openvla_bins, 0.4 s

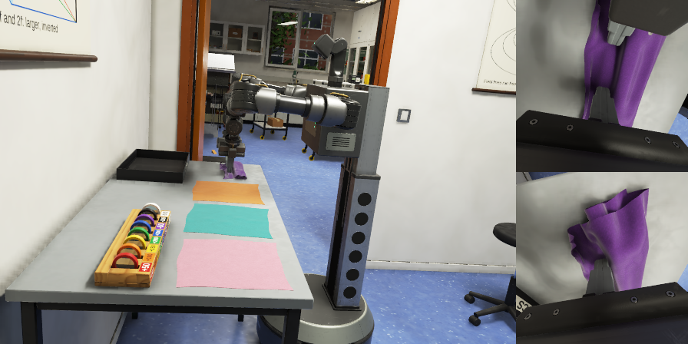R -137 -35 1898, -5 100 2, 99 4 16, 0. L -124 -12 1812, -12 88 45, 99 5 16, 0. Base. Camera 464, 9 -97 -25

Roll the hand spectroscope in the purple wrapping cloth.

127 132 129 128 128 128 3 127 133 129 128 128 128 8 128 128 128
